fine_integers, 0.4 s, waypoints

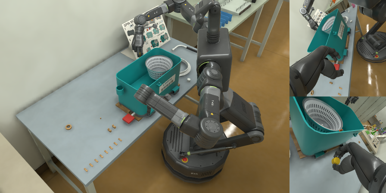R 472 -195 876, 1 0 -100, -5 100 0, 20, tips 14 27 124, 25 61 126, 6 62 125, -10 41 57, -21 41 52. L 330 327 925, 0 0 -100, -7 100 0, 40, tips 15 -19 125, 24 -74 125, 6 -74 125, -10 -40 66, -21 -39 59. Base. Camera 217 1160 1848, 12 -70 -71, -99 -16 0
47195,-19481,87641,-717,31331,-32,1976,1446,2660,12446,2485,6061,12558,629,6211,12500,-965,4073,5723,-2140,4061,5186,33018,32727,92513,1047,-31363,-50,4040,1455,-1876,12454,2398,-7421,12540,614,-7412,12548,-971,-3993,6582,-2103,-3880,5934,0,0,0

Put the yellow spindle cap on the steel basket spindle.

44407,-16800,96812,-813,31399,-43,550,1746,4907,11748,2198,4778,12083,595,5237,12106,-971,4124,5684,-2101,4058,5203,33023,32777,92499,833,-31325,-116,4035,1463,-1884,12455,2392,-7351,12538,611,-7416,12545,-978,-3989,6553,-2126,-3953,5835,12,24,-3
